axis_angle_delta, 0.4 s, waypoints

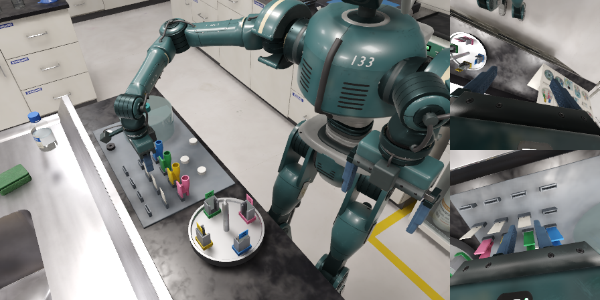R 453 -363 74, -3 1 -100, -19 -98 0, 37. L 334 249 325, 0 0 -100, 0 100 0, 110. Base. Camera 771 355 797, -49 -55 -67, -73 68 -3

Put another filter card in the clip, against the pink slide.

right position: 0.0 0.0 0.0; gripper: 0.1
base: 0.0 0.0 0.0
